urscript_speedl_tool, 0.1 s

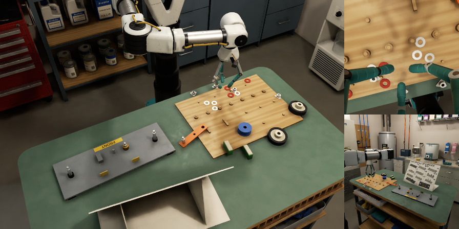R 206 963 1079, -1 100 0, -94 -1 33, 31, tips 0 -22 200, 19 11 199, -19 10 199. Base. Camera 1066, -2 73 68, 100 2 0

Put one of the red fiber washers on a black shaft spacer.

speedl(in_tool([-0.072, -0.055, 0.088, -0.02, 0.00, -0.13]), a=5)
rq_move(211)
set_thumb([0.000, 0.000, 0.000])
set_index([0.000, 0.000, 0.000])
set_middle([0.000, 0.000, 0.000])
set_base([0.000, 0.000, 0.00])
